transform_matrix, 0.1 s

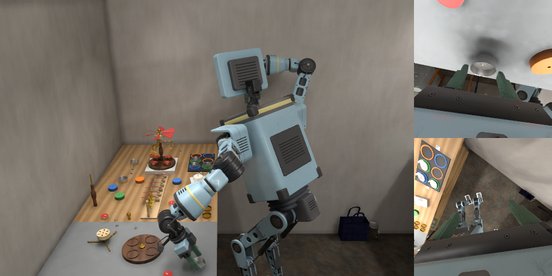R 341 -265 1187, 0 0 -100, 0 -100 0, 110. L -161 664 833, -36 -35 -86, 70 -71 0, 64. Base. Camera -978 1348 1779, 68 -63 -38, -69 -73 -3
right matrix: 1.000 0.000 -0.001 0.341 0.000 -1.000 0.002 -0.265 -0.001 -0.002 -1.000 1.187; gripper: 0.110
left matrix: 0.612 0.702 -0.365 -0.161 0.606 -0.712 -0.353 0.664 -0.508 -0.005 -0.862 0.833; gripper: 0.064
base: 0.000 0.000 0.000

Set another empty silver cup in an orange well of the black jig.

left matrix: 0.613 0.701 -0.365 -0.161 0.607 -0.713 -0.351 0.664 -0.506 -0.006 -0.862 0.824
